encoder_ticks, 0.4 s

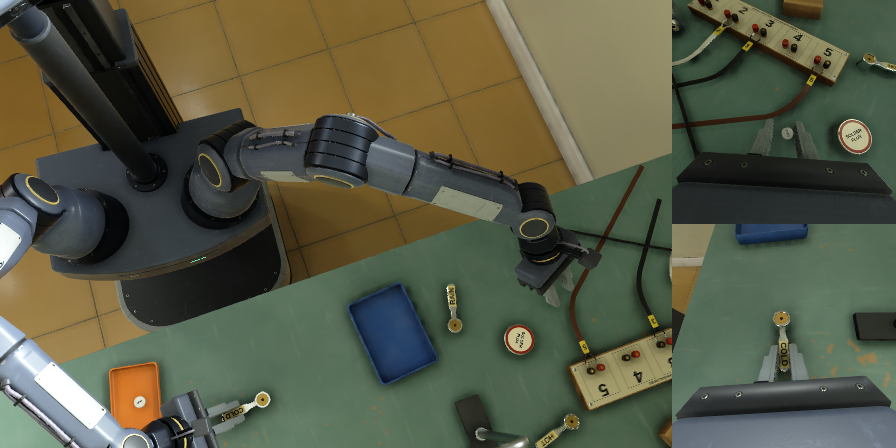R joints -22 45 1 75 22 61 93, 512 89 20, -10 62 -78, 99 16 0, 14. L joints 23 29 -45 67 40 43 132, 469 700 37, 53 31 -79, 51 -86 0, 29. Torso joints 298. Base. Camera 549 260 1109, -28 8 -96, 27 96 0
1800,2558,2056,2898,2294,2737,3111,14,2311,2379,1536,2813,2502,2539,3548,29,298,0,0,2048

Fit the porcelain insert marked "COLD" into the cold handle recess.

1799,2559,2054,2897,2292,2736,3113,0,2308,2381,1539,2827,2505,2524,3544,29,298,0,0,2048
